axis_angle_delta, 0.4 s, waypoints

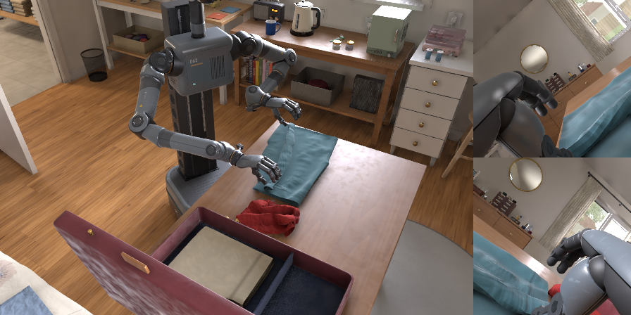R 712 -38 55, 62 34 -71, 62 35 70, 60, tips 17 8 123, 27 85 124, 6 85 125, -16 85 121. L 422 263 60, 63 32 -71, -62 -33 -71, 60, tips 17 -8 123, 27 -85 125, 6 -85 125, -16 -85 121. Base. Camera 1647 -700 1054, -69 38 -62, 49 87 -2

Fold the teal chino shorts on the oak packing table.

right position: -0.1 -0.1 0.2; gripper: 6.1; thumb: 0.0 0.0 0.0; index: 0.0 0.0 0.0; middle: 0.0 0.0 0.0; ring: -0.1 0.0 0.0
left position: 0.0 0.0 0.2; rotation: 0.21 0.98 0.01 0.7; gripper: 6.1; thumb: 0.0 0.0 0.0; index: 0.0 0.0 0.0; middle: 0.0 0.0 0.0; ring: 0.0 0.0 0.0
base: 0.0 0.0 0.0
